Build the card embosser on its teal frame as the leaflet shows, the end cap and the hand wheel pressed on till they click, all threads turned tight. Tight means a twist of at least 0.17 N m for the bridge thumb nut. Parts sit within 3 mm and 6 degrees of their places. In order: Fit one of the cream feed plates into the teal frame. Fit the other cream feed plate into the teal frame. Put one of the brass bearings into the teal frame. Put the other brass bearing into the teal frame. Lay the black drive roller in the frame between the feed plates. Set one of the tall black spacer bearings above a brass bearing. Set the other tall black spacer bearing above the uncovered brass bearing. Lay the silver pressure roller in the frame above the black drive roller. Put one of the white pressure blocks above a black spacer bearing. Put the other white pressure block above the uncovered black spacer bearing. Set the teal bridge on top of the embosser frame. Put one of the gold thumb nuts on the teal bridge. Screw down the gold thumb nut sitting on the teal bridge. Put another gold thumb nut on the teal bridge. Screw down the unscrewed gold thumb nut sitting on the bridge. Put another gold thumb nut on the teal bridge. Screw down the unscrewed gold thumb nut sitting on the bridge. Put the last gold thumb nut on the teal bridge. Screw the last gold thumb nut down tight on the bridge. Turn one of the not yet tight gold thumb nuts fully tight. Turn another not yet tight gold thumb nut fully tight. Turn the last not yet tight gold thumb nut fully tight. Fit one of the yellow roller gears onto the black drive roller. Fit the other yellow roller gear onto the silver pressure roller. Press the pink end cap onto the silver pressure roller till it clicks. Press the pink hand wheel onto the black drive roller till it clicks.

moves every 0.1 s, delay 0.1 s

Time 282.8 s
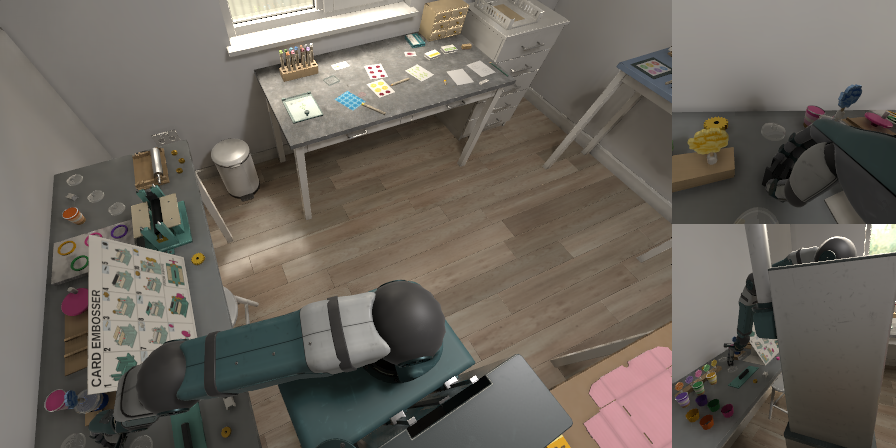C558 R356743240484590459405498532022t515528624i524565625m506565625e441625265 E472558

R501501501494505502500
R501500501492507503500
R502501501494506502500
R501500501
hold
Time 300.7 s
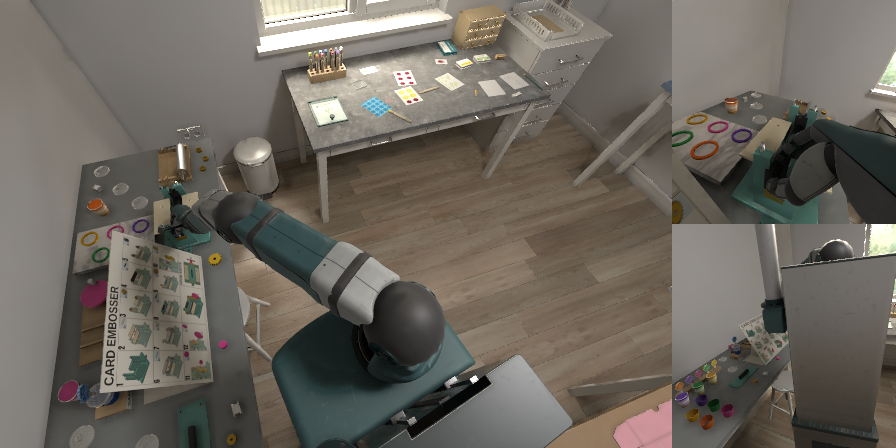C558 R365724387448584485469498595018t515529624i524563626m506563625e456622331 E472558

Rt500493500i500508500m500508500
Rt500496500i501506500m500506500
Ri501503500m500503500
hold
hold
R500491500
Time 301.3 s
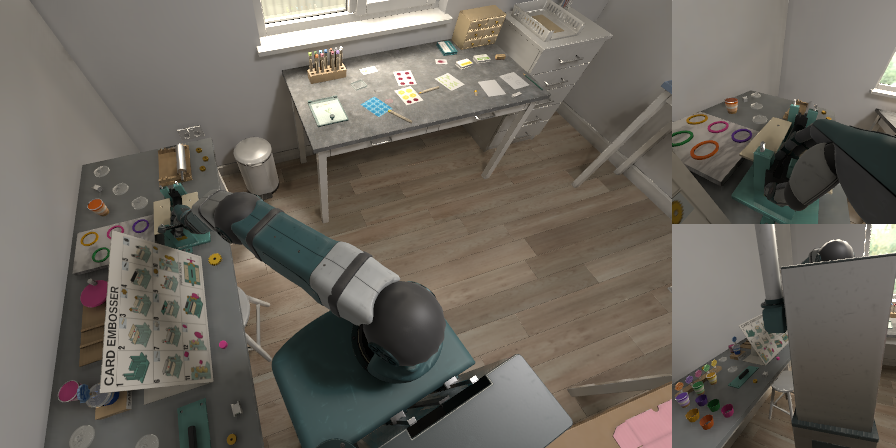C558 R365724387448584485469498595032t515523624i524571626m507571625e456622331 E472558

R500481500
R500474500
R500473501
R499473508
R498475514500501500500
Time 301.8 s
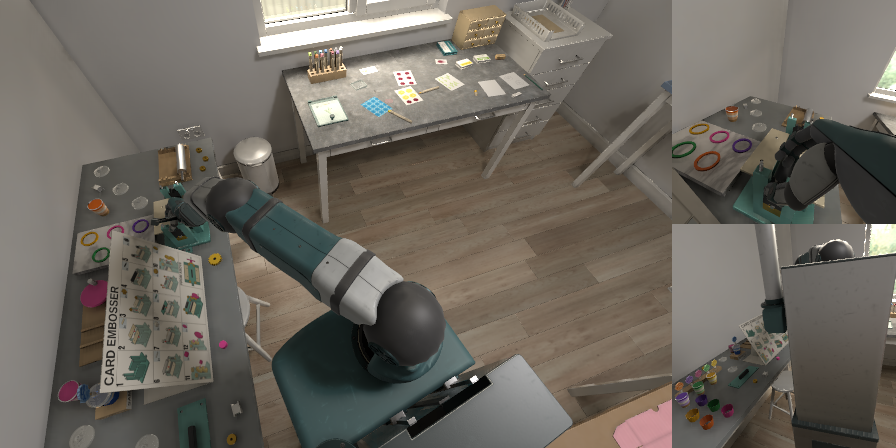C558 R365713388447584485469498595032t515523624i524571626m507571625e455612332 E472558

R497482516500502500500
R498490514
R499495509500501500500
hold
hold
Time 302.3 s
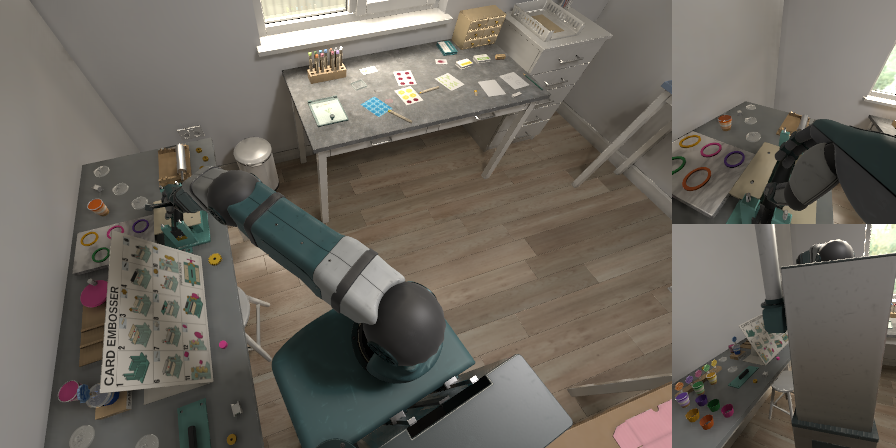C558 R364707394447584486471498596032t515523624i524571626m507571625e457609333 E472558

hold
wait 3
R500486500t501494500i500506500m500506500
R500471500
R500456500
R500450499
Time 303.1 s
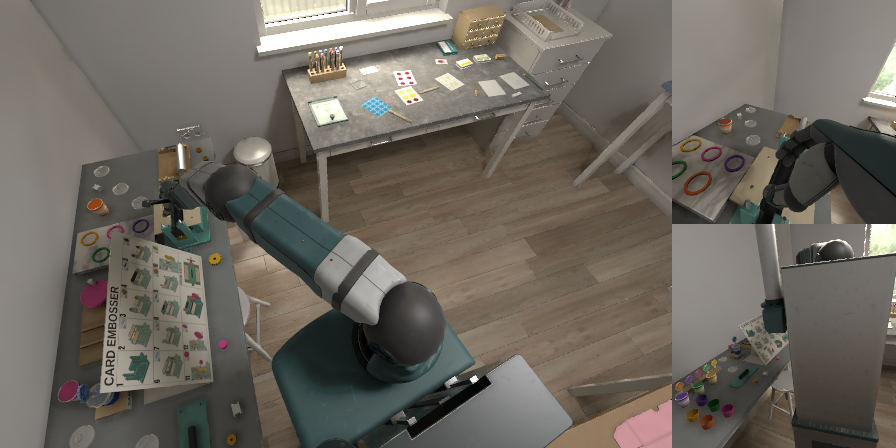C558 R364701394447584486471498596040t515519624i524575626m507575625e457604333 E472558

R498447495500498499500
R494449488501496498500
R488457476502492496500
R483467464504489495500
R480481455505486494500
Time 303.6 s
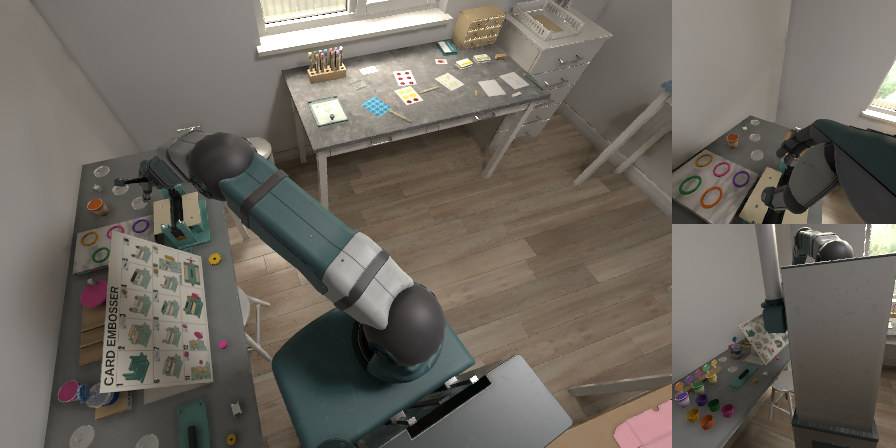C558 R362675389450585485466497594044t515518624i524577626m507576625e459583328 E472558

R479492450505484493500
R480498448505484493500
R482499448505484493500
R483498446506483494500
R485499445506483494500
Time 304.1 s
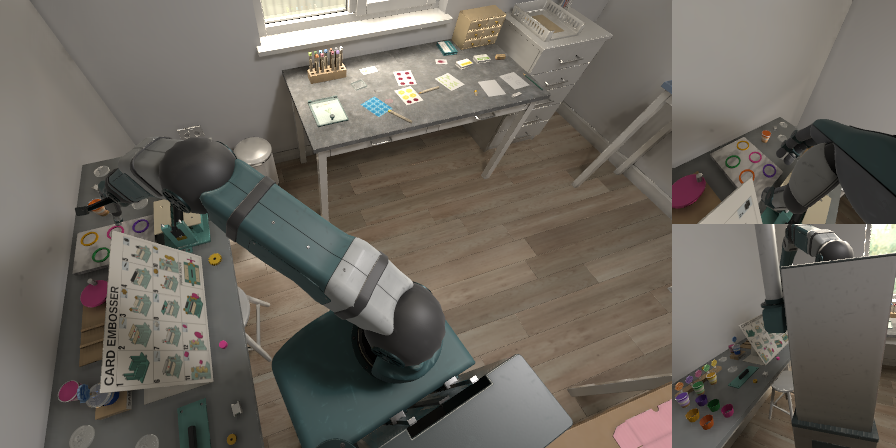C558 R352670361467593482438494579044t515518624i524577626m507576625e455576315 E472558

R487500445506483494500
R488499445506483494500
R490498445506483495500
R492499444507483495500
R494500443507482495500
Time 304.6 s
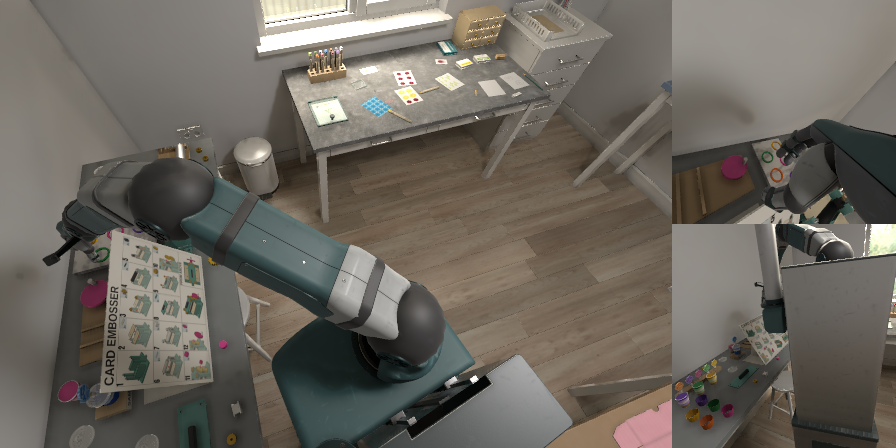C558 R346670336481597485418493557044t515518624i524577626m507576625e452574306 E472558

R496499443507482495500
R498499443507482495500
R500499443507482496500
R502499443507482496500
R503499443507482496500
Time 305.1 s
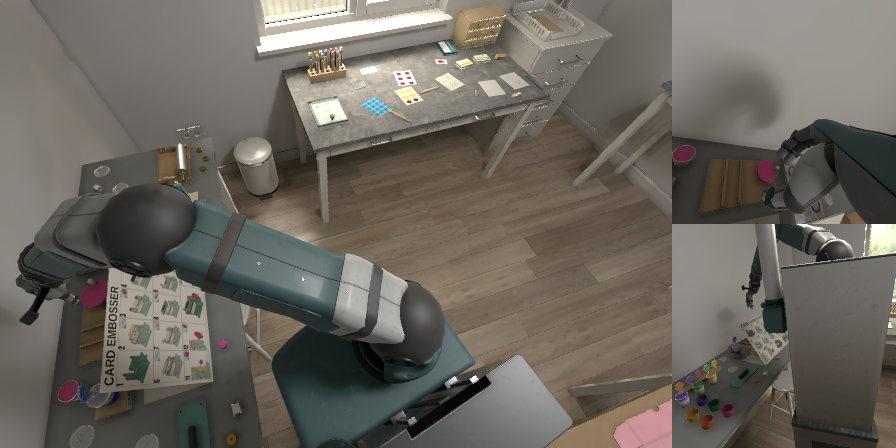C558 R345670307493600494404495526044t515518624i524577626m507576625e450571293 E472558

R505500443507481496500
R507500444507481496500
R510499444507481497500
R511499444507481497500
R513499444507480497500
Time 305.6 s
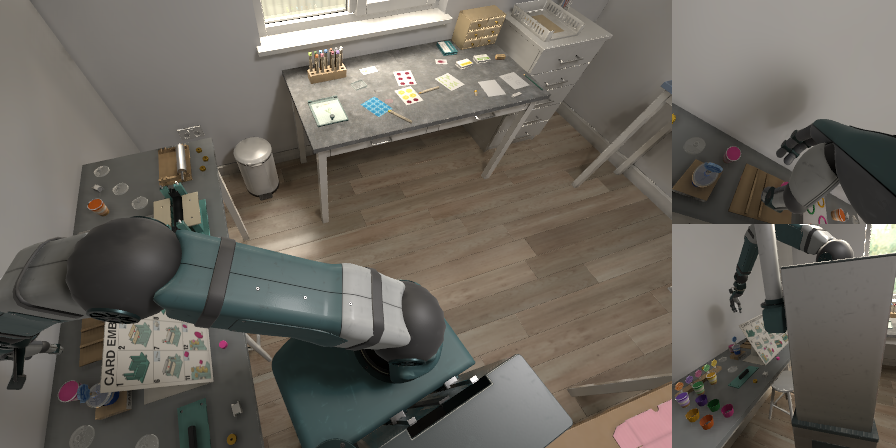C558 R349670278500600507400501492044t515518624i524577626m507576625e451568281 E472558

R515500445507480497500
R517500445507480498500
R519500446507480498500
R522500447507479498500
R523500448507479498500
